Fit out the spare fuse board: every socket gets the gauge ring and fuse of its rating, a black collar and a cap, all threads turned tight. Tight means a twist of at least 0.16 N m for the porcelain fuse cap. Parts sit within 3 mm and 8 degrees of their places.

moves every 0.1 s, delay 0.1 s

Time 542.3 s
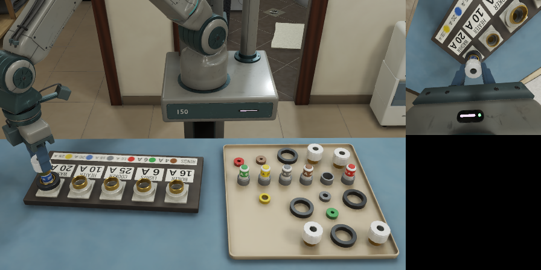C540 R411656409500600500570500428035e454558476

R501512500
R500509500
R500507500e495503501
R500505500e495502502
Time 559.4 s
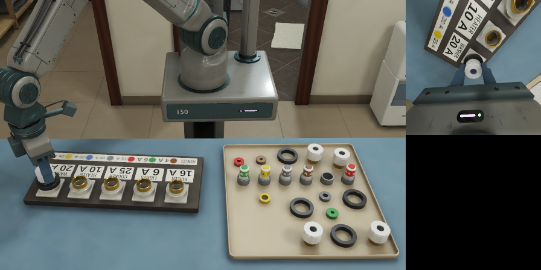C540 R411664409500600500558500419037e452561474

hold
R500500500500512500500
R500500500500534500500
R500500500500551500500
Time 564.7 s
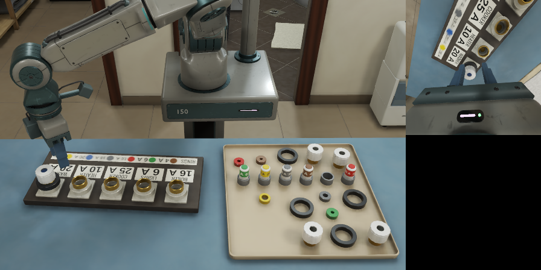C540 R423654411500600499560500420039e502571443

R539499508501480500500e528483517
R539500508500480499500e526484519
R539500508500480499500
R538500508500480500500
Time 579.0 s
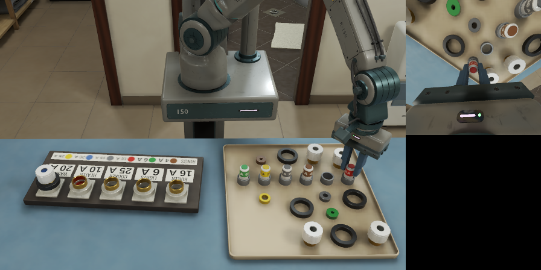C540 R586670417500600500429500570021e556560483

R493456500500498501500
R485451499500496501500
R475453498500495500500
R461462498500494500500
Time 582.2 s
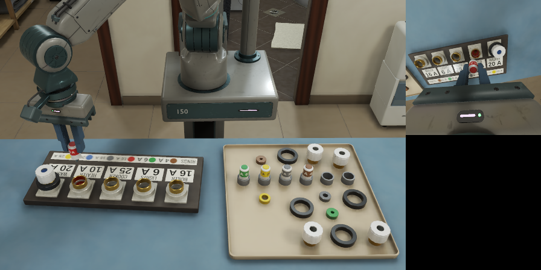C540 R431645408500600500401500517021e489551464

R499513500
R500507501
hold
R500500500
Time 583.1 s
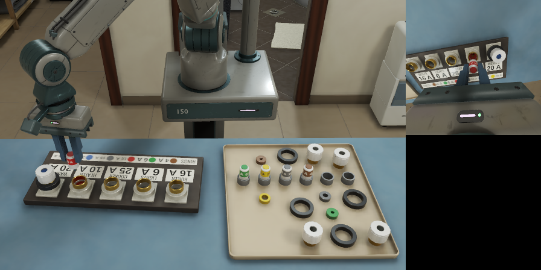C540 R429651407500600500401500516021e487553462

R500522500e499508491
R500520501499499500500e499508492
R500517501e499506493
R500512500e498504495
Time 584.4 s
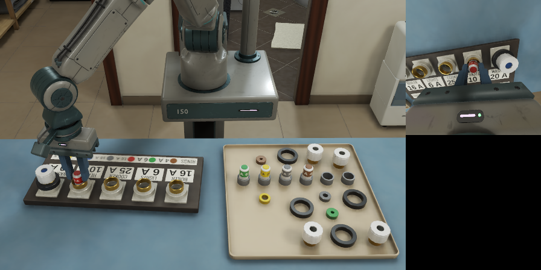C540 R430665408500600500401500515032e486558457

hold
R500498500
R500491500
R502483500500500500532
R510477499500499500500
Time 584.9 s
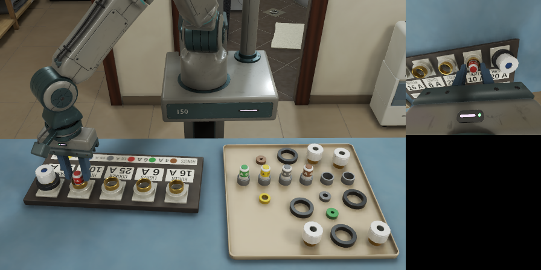C540 R430664408500600500401500515032e486558457

R521477498500497500500
R537482496500495500500
R549489495500493500500
R555496494501492500500
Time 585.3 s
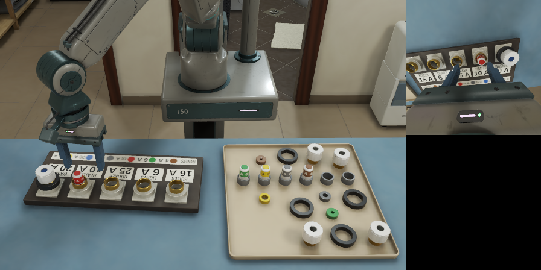C540 R438655407500600499401500511064e491552462

R555499494501492499500
R555500494500493499500
R556500494500493500500
R556500494500492500500e524495509
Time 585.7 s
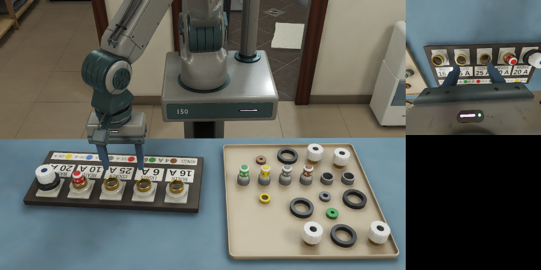C540 R460654405500600500400500500064e501548468

R556500493500492500500
R555500494500492499500
R556500494500492499500
R555500494500492500500
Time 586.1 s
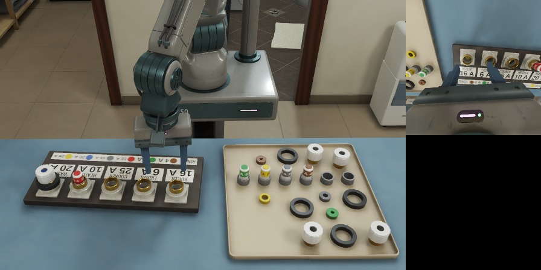C540 R483654402500600500401500489064e509546471

R556500494500492500500
R556500494500492500500
R555500494500493500500
R555500494500493500500
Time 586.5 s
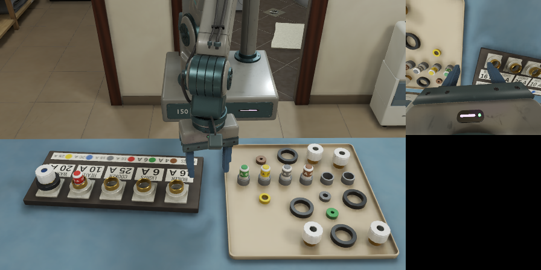C540 R505654400500600500402500478064e517546473

R556500494500492499500e522506499
R556500494500492499500
R556500494500492500500
R555503494500492500500
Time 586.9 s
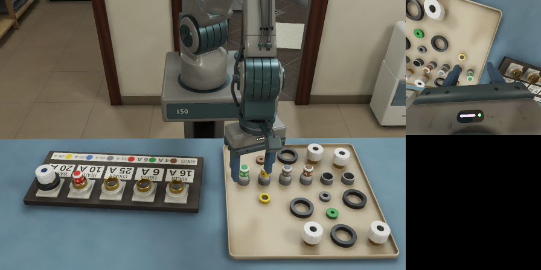C540 R528654398500600500405500468064e525548473

R553506493500493500500
R545514495500494499500
R534519496500495499500
R519520498
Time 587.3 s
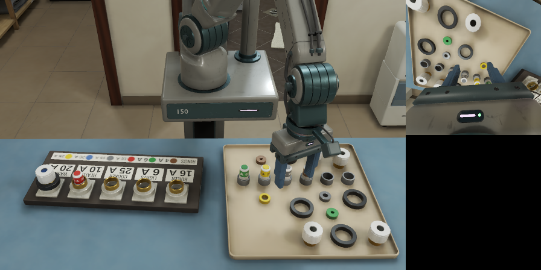C540 R549657396500600500409500459064e534553471

R507516499
R500509500
R499503500
hold
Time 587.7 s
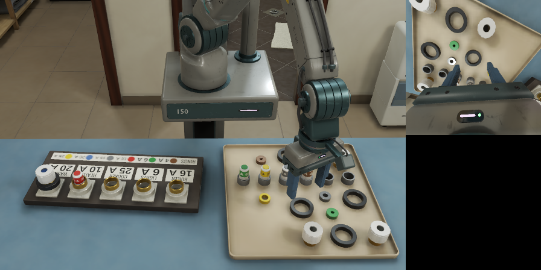C540 R554664396500600500410500457064e537557468

hold
R500509500
R501519500
R501529500
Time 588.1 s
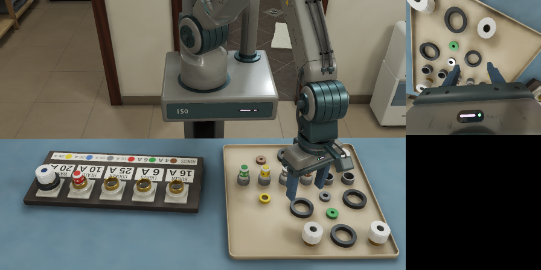C540 R554666395501600500410500457064e537557467

R501531500
R499526500
R499518500
R500508500
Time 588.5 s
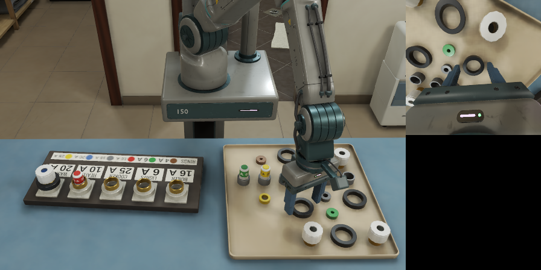C540 R555677395500600500410501457064e539562463

hold
hold
R500500500500500501460
R499500500500500501460
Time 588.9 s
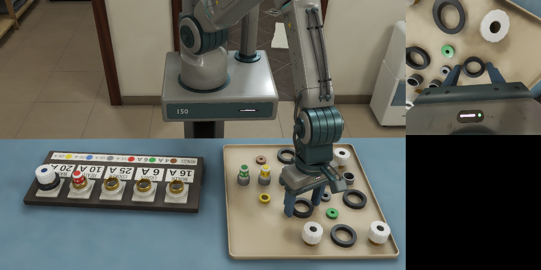C540 R555678396500600500410500457064e539563462

R500500500500500500460
R499500500500500500490
R500500500500500500490
R500500500500500500490
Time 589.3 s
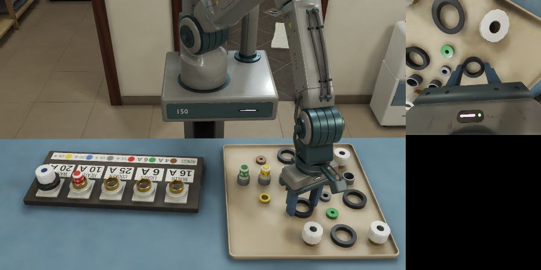C540 R554678396500600500410500457051e540563462

hold
hold
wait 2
R500490500e501496506
R500479500e499491510
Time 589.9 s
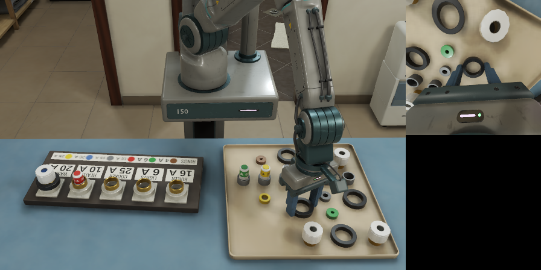C540 R555678396500600500410500457051e540563462

R498464501500498500500e493484515
R493455501500497500500e488480518
R483450502500495500500
R473452503500494500500
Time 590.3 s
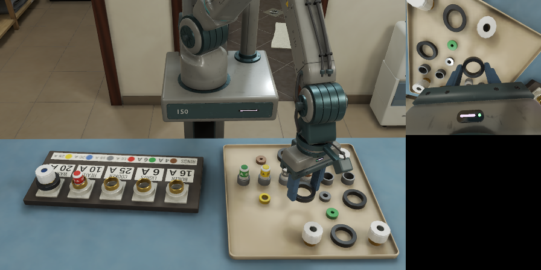C540 R553663396500600500411500454051e537557467

R459463504500493500500
R451475505500493500500
R445488506501493501500
R443495506501493501500
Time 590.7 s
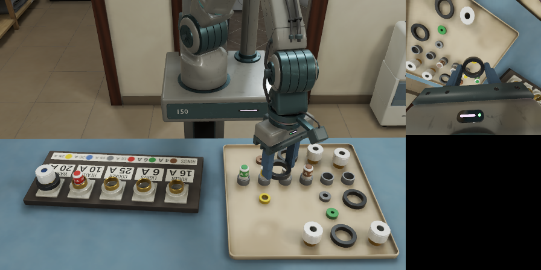C540 R536649397501600499416500445051e527549474

R442499506500493500500
R441500507500493500500
R442500507500493501500
R442501506500493501500
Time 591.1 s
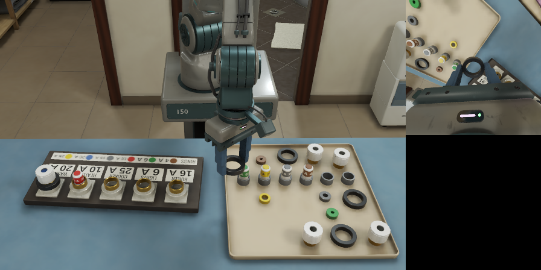C540 R512649400501600500422500437051e516545476

R442500506500493500500e482498499
R441500506500493500500
R443500506500493501500
R442500506500493501500
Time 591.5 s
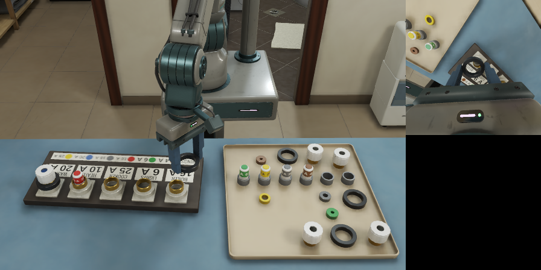C540 R489649402501600500429500430051e508544475

R442500507500493500500
R442500507500493500500
R442500506500493501500
R442499506500493501500
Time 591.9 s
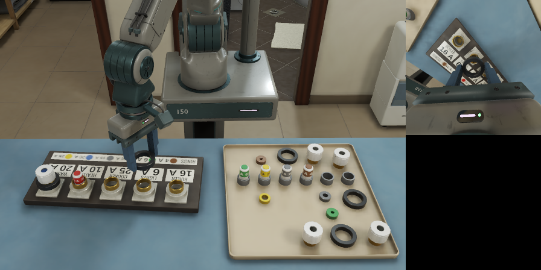C540 R465649404501600500436500423051e499545473

R442500506501493501500
R443501506500493500500
R446504505500493500500e477511488
R451507505500493500500
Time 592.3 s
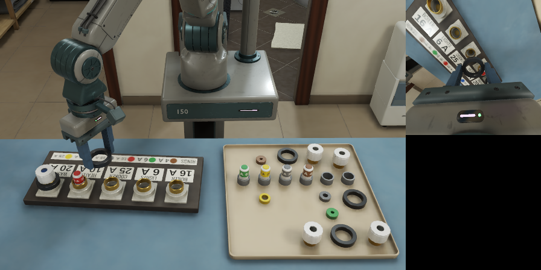C540 R442649406501600500445500417051e489548470

R466513504500494501500
R482517502500496501500
R494517501
R499514500500499500500
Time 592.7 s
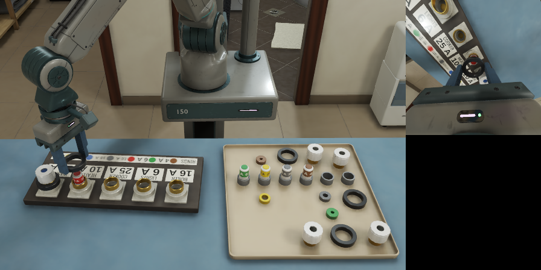C540 R430655407500600500451500413051e481552465

hold
R501502500
hold
hold
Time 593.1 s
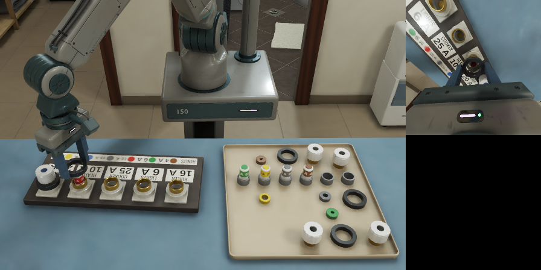C540 R430658407500600500451500413051e480553464

R500506500497500502500
R500512501494500504500
R501516502492500505500
R501516502493500504500
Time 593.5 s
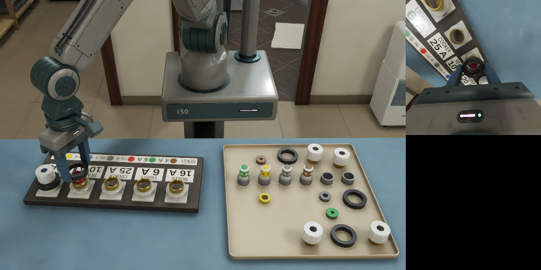C540 R430661408497600495451494413051e481553465

R501514501495500502500
R500511500
R499507499
R499504497501500500500
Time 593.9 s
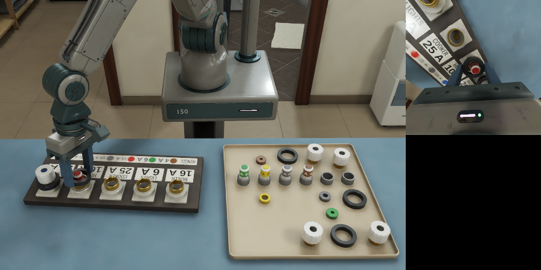C540 R430666408494599489452488413051e480552466

R499502497504500498500
R499501498506500497500
R500501500507500496500
R500501500506500496500
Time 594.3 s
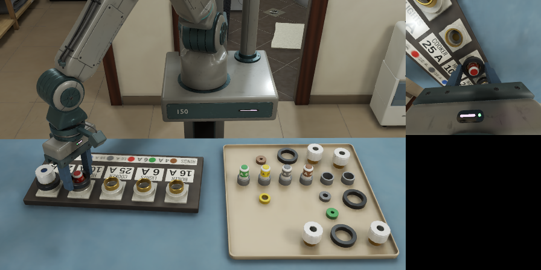C540 R429667407497600495451495413051e479555463

R500501501504500498500
hold
hold
R501502500
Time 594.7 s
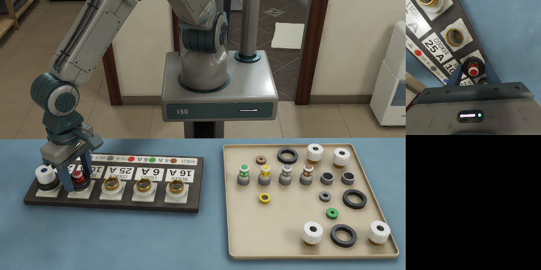C540 R430667408500600500451500413051e478557460

R500505499
R501506499
R500504500500500500510
hold
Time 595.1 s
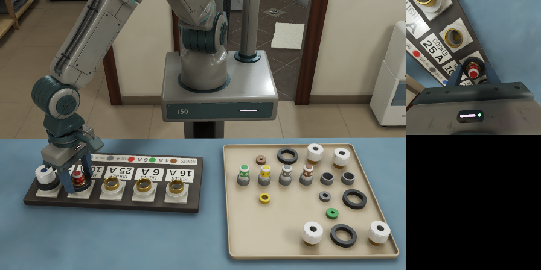C540 R430669407500600500451500413051e478557460

R500501500
hold
R500499500
R500490500
R501480500
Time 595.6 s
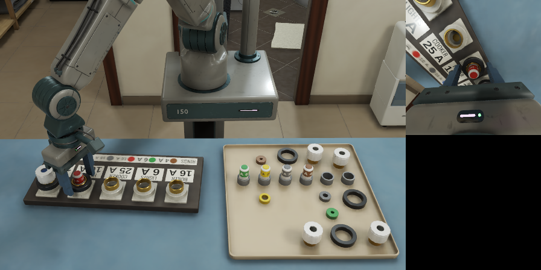C540 R430669407500600500451500413061e478557459

R504471499
R510468498500500500490
R526473493500498499500e519488510
R542482488500496499500
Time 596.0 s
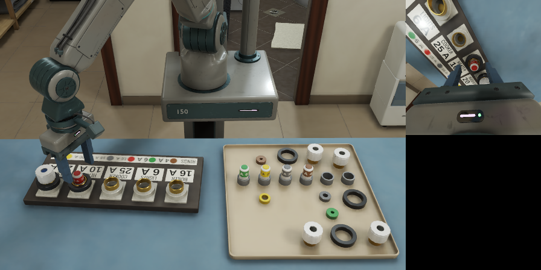C540 R432658407500600500451500413051e481553464

R554492485500494500500
R557497484500493500500
R557499485500492500500
R557499484500492500500
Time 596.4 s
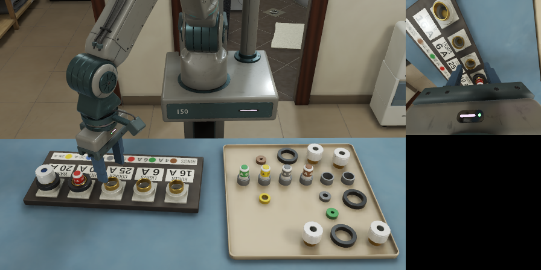C540 R454654401500600500459500409051e491550467

R557500484500492500500
R557500484500492500500
R558500484500492499500
R557500484500491500500e523503495
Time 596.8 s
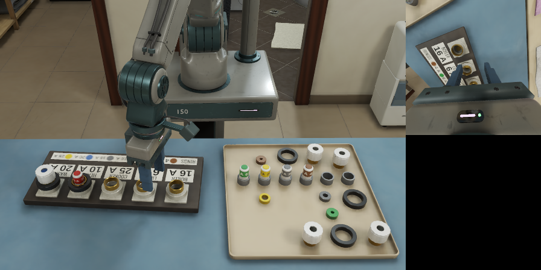C540 R477654395500600500470500405051e499549467

R557500484500491500500e524505494
R557500483500492500500
R557500484500492499500
R557500484500492500500
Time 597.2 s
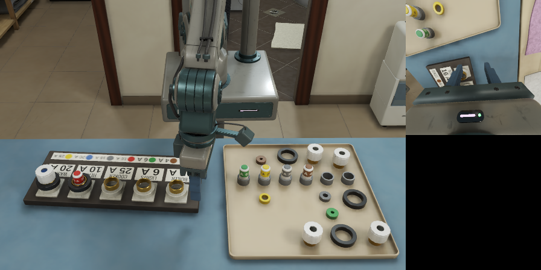C540 R501654388500600500481500402051e508550465

R558500484500492500500
R558500484500492500500
R557500484500491499500
R557500484500491499500
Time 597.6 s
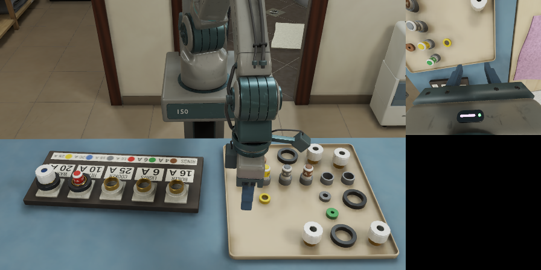C540 R524654382500600500493500400051e516554461

R557502484500492500500e526518488
R555506485499492500500
R549514487499493500500
R538519489500495500500
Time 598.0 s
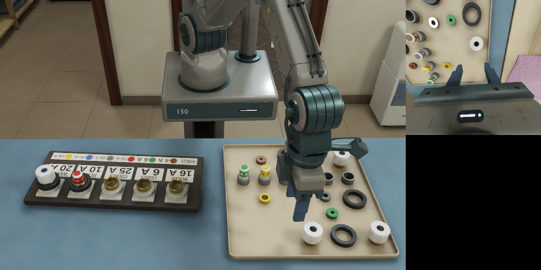C540 R547656376500600500505500400051e526562456

R522521493
R509517497
R500509500499500499500
hold
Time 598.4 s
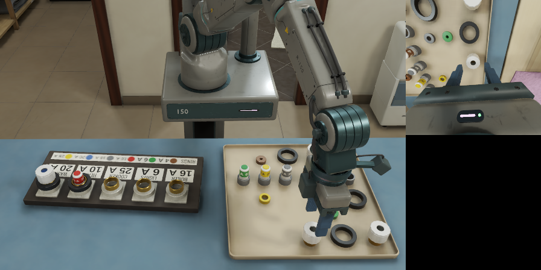C540 R555663374500600500508500400051e532569452

hold
R500500500
R500501500
R500506500
R500513500
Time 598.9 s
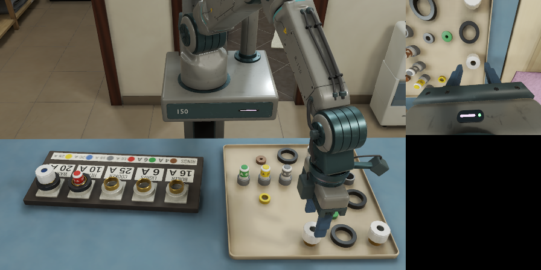C540 R555664374500600500508500400051e531569452

R500518500
R501519500
R501516500
R500512500
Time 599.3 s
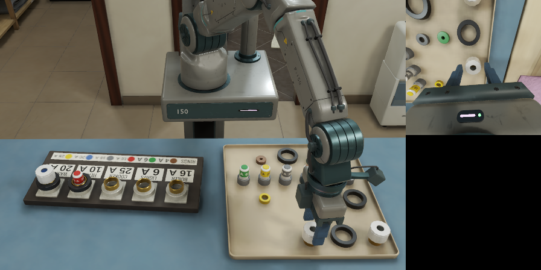C540 R555671374500600500508500400051e532571450

R499506500
hold
hold
R500500500500500500460
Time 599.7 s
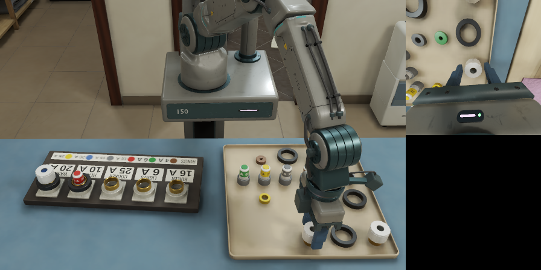C540 R555673374500600500508500400051e532572449

R500500500500500500460
R500500500500500500463
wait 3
R500490500
R500479500
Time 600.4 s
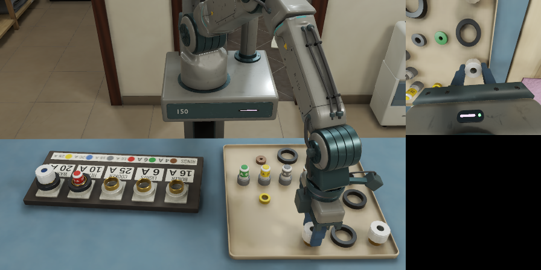C540 R555673374500600500508500400037e532573449

R497462501500499500500
R493453503500497500500
R483448505500495500500e488476518
R471452508500494500500
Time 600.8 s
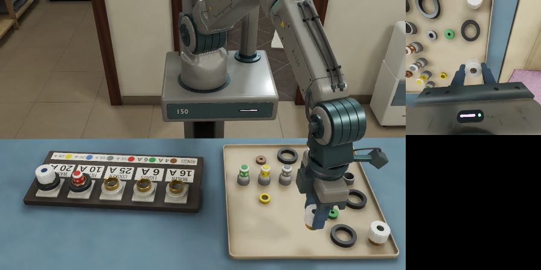C540 R553658375500600500511500401037e530567453

R458464511501493500500
R449477514501493501500
R444489516501493501500
R444496516500493500500
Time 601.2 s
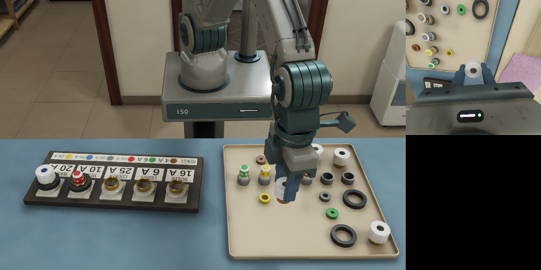C540 R536645379500600500520500402037e521557460

R442499516500493500500
R442500516500493500500
R443500516500493501500
R443500516500493501500e481491511
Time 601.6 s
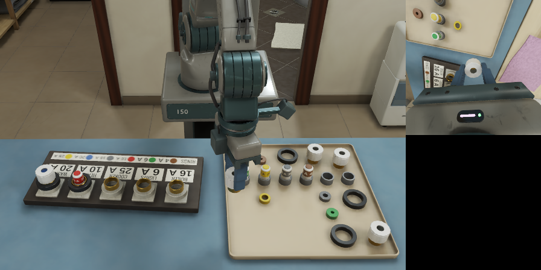C540 R512644385501600500530500405037e510550466

R442500516500493500500
R442500516500493500500
R442500516501493501500
R443499516501493501500
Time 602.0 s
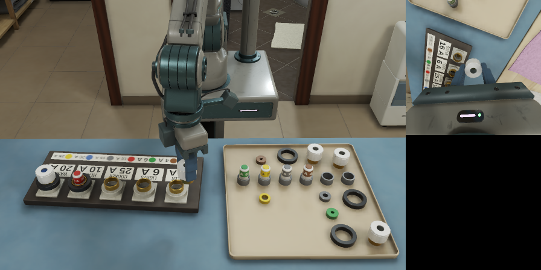C540 R489644392500600500540499408037e501547470

R443499516500493500500
R442500516500494500500
R442500516500494501500
R443500516500493501500
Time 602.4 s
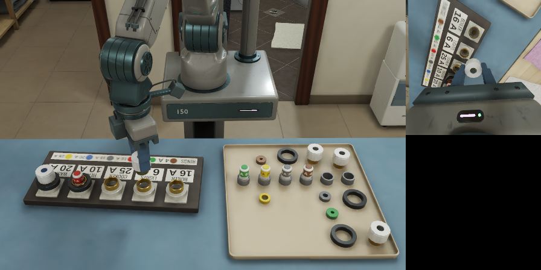C540 R466644398500600500548500412037e492546473

R443500517500493500500
R443501516501493500500e480505498
R445504515501493500500
R451506513500493501500
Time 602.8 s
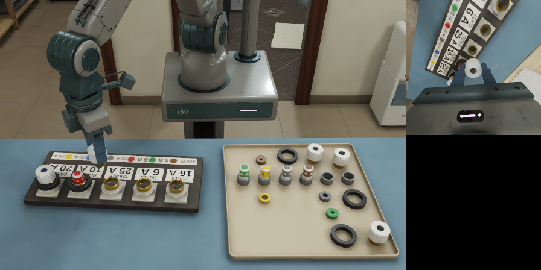C540 R442644404500600500557500418037e483547473

R465512510500495501500
R481516505500496501500
R494518501
R498514501500499500500
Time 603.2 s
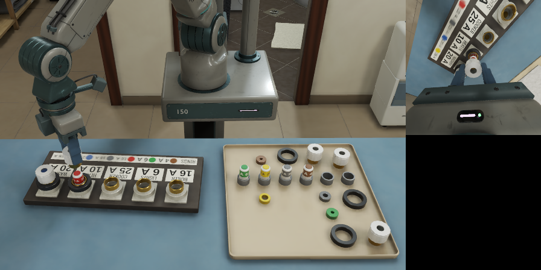C540 R430650407500600501563501422037e476550471

R500508500
R501503500
hold
hold
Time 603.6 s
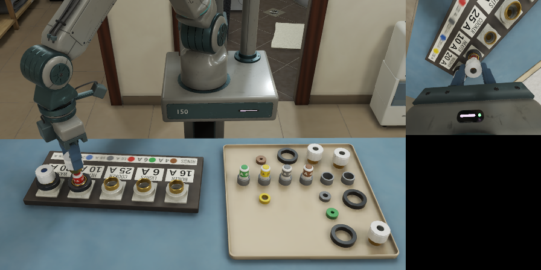C540 R430653407500600500563500422037e475551470

R501504499
R501508499
R501512499e494503498
R500513500e491503500
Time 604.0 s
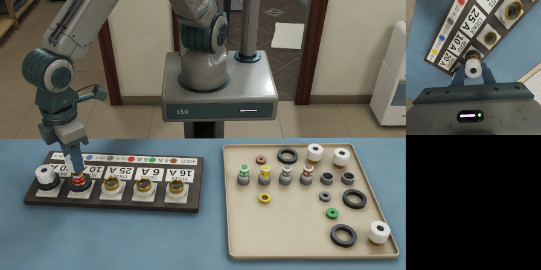C540 R430655407500600500563500422037e475551469

R499513501e491503500
R499512501e493503499
R500509501e494502500
R500507500e494502501
